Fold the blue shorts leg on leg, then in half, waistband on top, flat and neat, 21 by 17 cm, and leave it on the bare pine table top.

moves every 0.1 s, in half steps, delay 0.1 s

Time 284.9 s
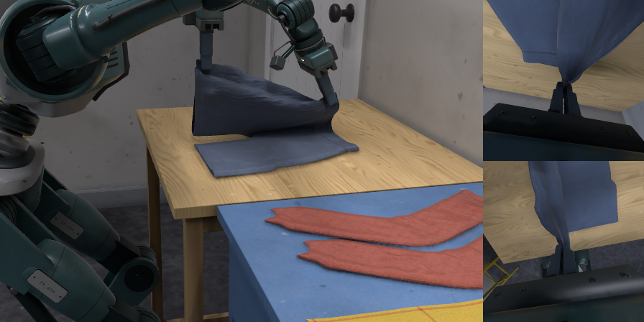C520 R484564557499600503525503403003e493515480 L552585579540591511475499597005e480523627

R507524475508500501500 L502510488
R506526472511500504500 L502512488502500501500
R509526471511500504500 L505512487503500499500
R508528469512500502500 L503512486504500500500
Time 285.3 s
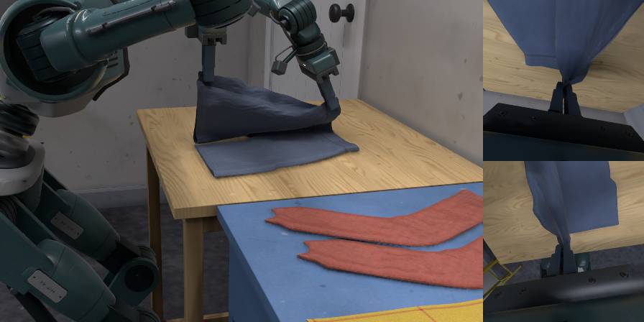C520 R486569551497599510525511404003e492521470 L553588577540591512475498597005e481525623

R508528469512502502500 L503512486
R508528469514500503500 L504512484502500501500
R510528468514500503500 L504512484502500501500
R508528467512500502500e468528443 L504512484504500501500
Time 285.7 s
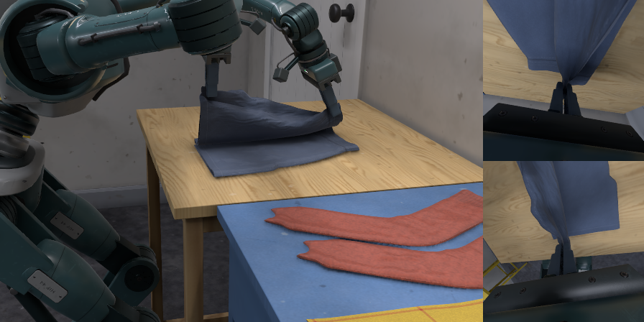C520 R487575545495598520525520405003e487529458 L554590573540591514475496597005e482527619

R508530467511500504500 L504512484
R508530467511500504500 L503512486502500501500
R510530468514500503500 L503512486504500500500
R510530469512500502500 L503512486
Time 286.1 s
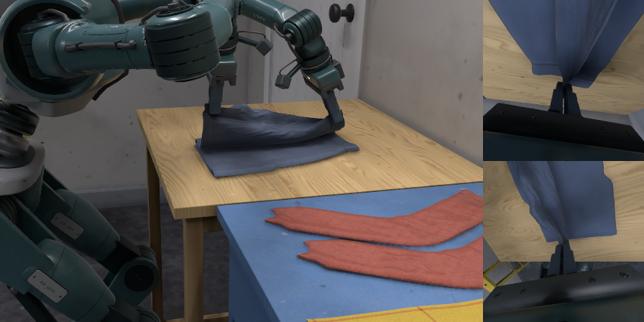C520 R489582538492596528524529407003e479536447 L554593570539591516475494597005e482529614

R510530469512500502500 L503512486502500501500
R509530471512500502500 L505512487502500501500
R509528471509500504500 L503510486504500501500
R509526471507500503500 L502510488
